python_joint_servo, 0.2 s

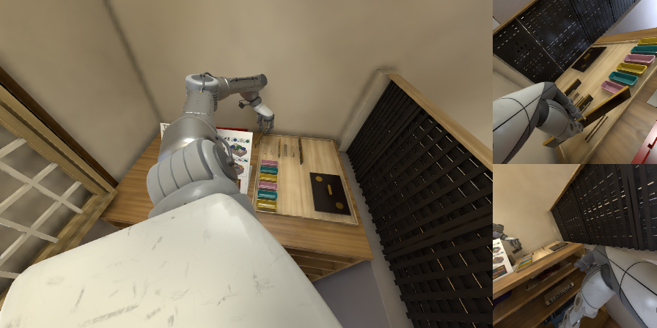R joints -59 5 10 138 91 -68 -27, 139 -165 56, 0 85 -52, 99 8 14, 104, tips 9 -10 133, 25 112 135, 6 113 135, -11 113 131. L joints 27 82 -37 57 130 -69 -84, 502 708 131, 1 0 -100, -63 78 0, 0, tips 17 -42 134, 25 -57 136, 6 -57 135, -11 -47 60. Torso joints 848. Base. Head 64 48. Camera 85 74 695, 29 60 -75, 90 -43 0
right.servo_j([-1.038, 0.088, 0.167, 2.402, 1.590, -1.190, -0.478])
right.gripper.move(0.104)
right.move_thumb(0.009, -0.010, 0.133)
right.move_index(0.025, 0.112, 0.135)
right.move_middle(0.006, 0.113, 0.135)
right.move_ring(-0.011, 0.113, 0.131)
left.servo_j([0.472, 1.433, -0.653, 0.991, 2.262, -1.210, -1.472])
left.gripper.move(0.000)
left.move_thumb(0.017, -0.042, 0.134)
left.move_index(0.025, -0.057, 0.136)
left.move_middle(0.006, -0.057, 0.135)
left.move_ring(-0.011, -0.047, 0.060)
torso.move(0.848)
base.move(0.000, 0.000, 0.000)
head.move(1.122, 0.844)

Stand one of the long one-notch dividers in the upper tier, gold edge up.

right.move_middle(0.007, 0.113, 0.135)
left.servo_j([0.499, 1.428, -0.635, 0.927, 2.245, -1.376, -1.607])
left.move_thumb(0.017, -0.062, 0.126)
left.move_index(0.023, -0.045, 0.131)
left.move_middle(0.006, -0.049, 0.130)
